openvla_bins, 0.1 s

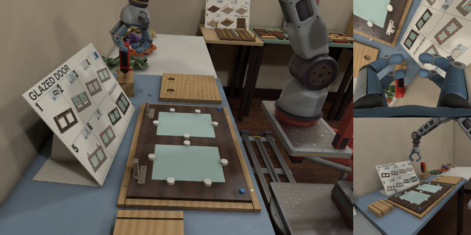R -160 -226 870, -28 80 53, -84 6 -54, 27, tips 18 -23 131, 18 20 130, -18 21 131, -18 -21 130. Base. Camera 1356, 5 -85 -53

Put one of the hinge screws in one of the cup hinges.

126 130 146 129 139 132 54 128 128 128 128 126 127 128 127 127 128 129 127 128 128 128
